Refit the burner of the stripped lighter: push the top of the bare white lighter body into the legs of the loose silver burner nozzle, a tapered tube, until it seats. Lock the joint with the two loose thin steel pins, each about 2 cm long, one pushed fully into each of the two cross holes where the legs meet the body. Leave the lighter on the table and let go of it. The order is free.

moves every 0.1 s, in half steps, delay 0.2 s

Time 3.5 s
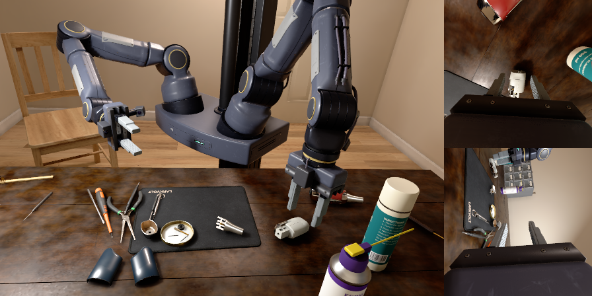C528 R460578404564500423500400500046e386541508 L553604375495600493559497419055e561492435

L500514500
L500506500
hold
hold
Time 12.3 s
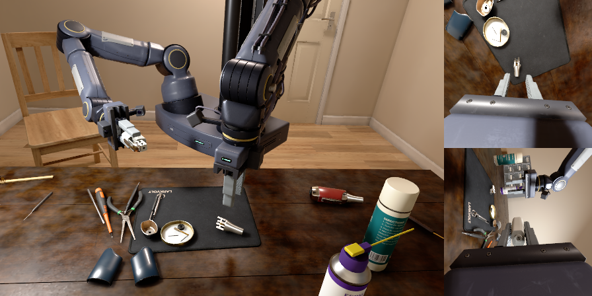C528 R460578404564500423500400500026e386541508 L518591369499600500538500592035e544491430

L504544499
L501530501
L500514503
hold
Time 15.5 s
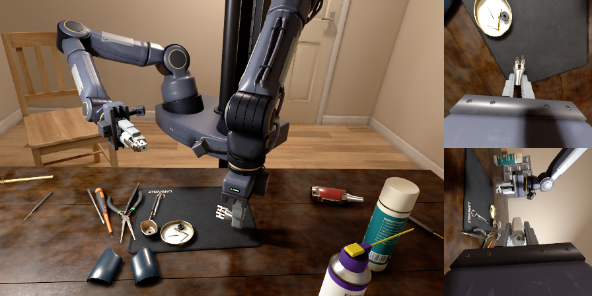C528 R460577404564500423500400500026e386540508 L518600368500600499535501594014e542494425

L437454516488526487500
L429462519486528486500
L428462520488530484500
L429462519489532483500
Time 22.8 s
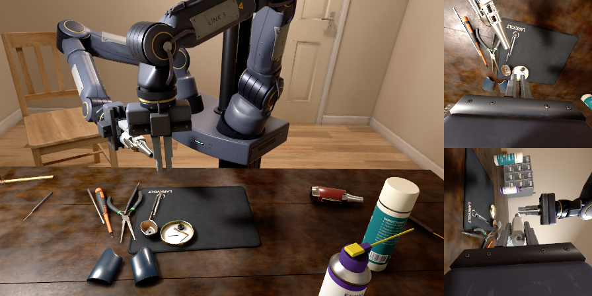C528 R460578404564500423500400500026e386540508 L480578375506600495600494508006e532493427

L502518482506572500500
L503518483506570500500
L505516482504572501500
L503516480504572501500
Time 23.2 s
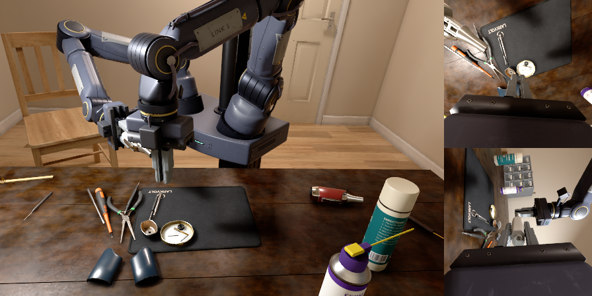C528 R460578404564500423500400500026e386540508 L480582371504600497591495458006e533497422

L503516480504572501500
L503518483503572500500
L503520483501570501500
L503524483503566503500
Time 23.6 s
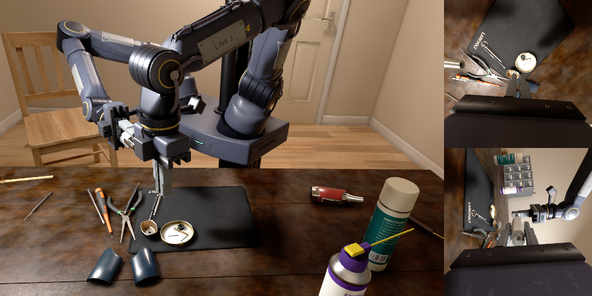C528 R460578404564500423500400500026e386540508 L481586367502600499557498418006e535501417

L502540487503548503500e508532470
L502556493501532501500
L501560499
L501554501499504501500
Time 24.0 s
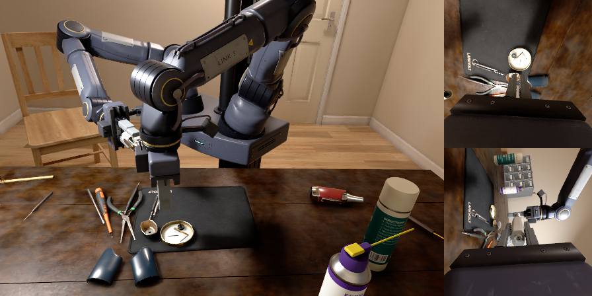C528 R460578404564500423500400500026e386540508 L481593363500600501520501402006e536507412

L500540503
L501522501
L501508501
hold
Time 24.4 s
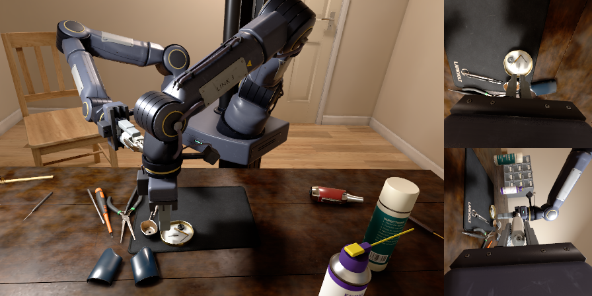C528 R460578404564500423500400500026e386540508 L481603363500600501516501401006e535510409

L500498503
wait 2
L506502503499500499500
L511506503499498499500
L511510503
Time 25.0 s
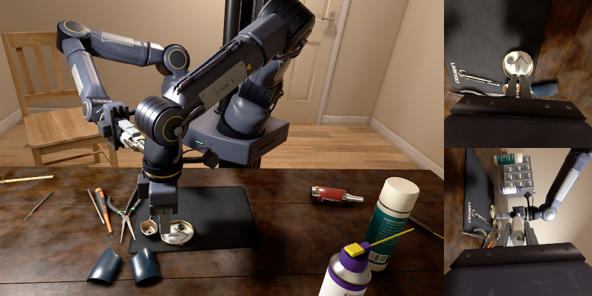C528 R460578404564500423500400500026e386540508 L482604363500600500516500401006e535510409

L506512503
L501514501
L500512500
L501508501
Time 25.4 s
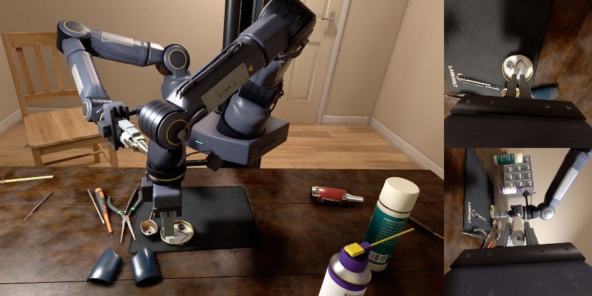C528 R460578404564500423500400500026e386540508 L483607364500600500517500401006e535511409

L501506501
L500504503
L500504503
hold
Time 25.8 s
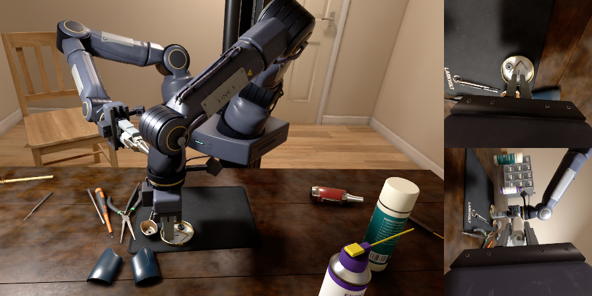C528 R460578404564500423500400500026e386540508 L483609363500600500517500401006e535511408

hold
L500504503500500500497
hold
hold
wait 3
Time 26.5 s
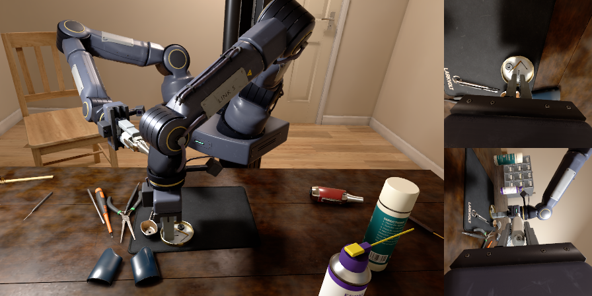C528 R460578404564500423500400500026e386541508 L483609364500600500517500401001e535511408

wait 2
L501492501
L501476501
L499456504501502504500
L494442511501502510500
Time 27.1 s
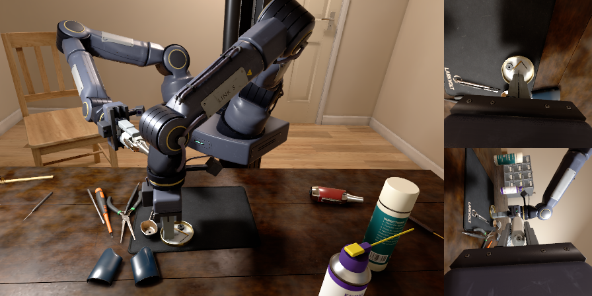C528 R460578404564500423500400500026e386541508 L483608363500600500517500402001e535511408

L490440518502504520500
L485442525502506528500
L484444527504508533500
L484444529505508534500
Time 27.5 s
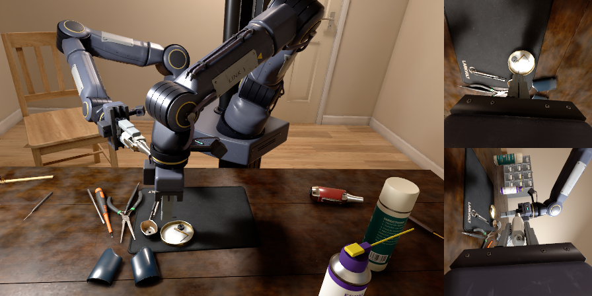C528 R460578404564500423500400500026e386540508 L481595367487599502514503401001e542505414

L484444529505508534500
L484444529505508534500
L484442529504508535500
L484442529504506535500
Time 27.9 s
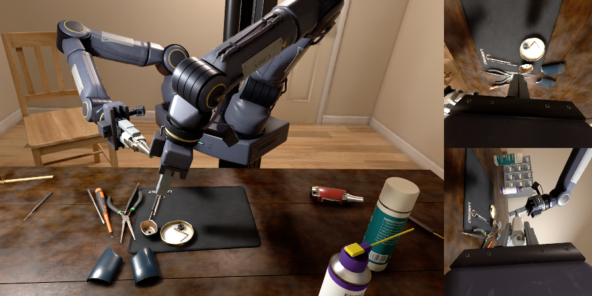C528 R460578404564500423500400500026e386540508 L478584372464593506507509401001e552501419

L484442529502506534500
L484446529502506534500
L484456529501506535500e541504513
L485470528502506534500
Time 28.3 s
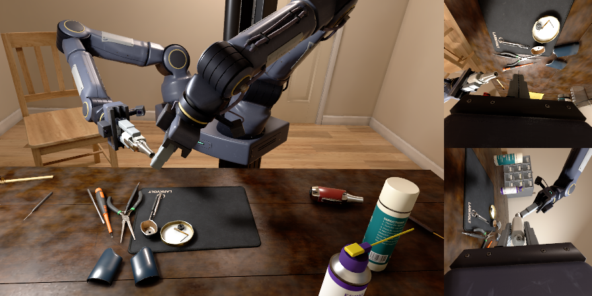C528 R460578404564500423500400500026e386540508 L475574377445583509501511401001e559499423

L485482528502506534500
L487492529501506535500
L487498529499506537500
L487498529501504535500
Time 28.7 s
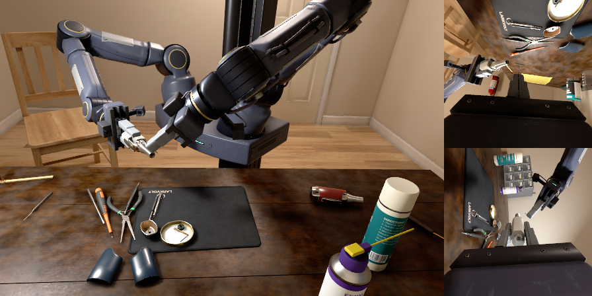C528 R460578404564500423500400500026e386540508 L472568383427567513493512401001e567500426

L488496528499504534500
L488496528499504534500
L488496528498504535500
L488496528499504537500
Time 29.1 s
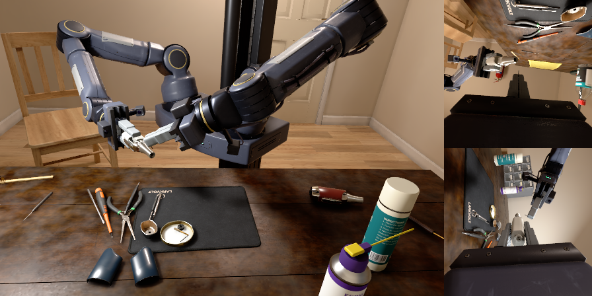C528 R460578404564500423500400500026e386540508 L469568388413547515488509401001e576508424

L490496530499502537500
L490494530499502534500
L490494530498502532500
L491496525498502532500
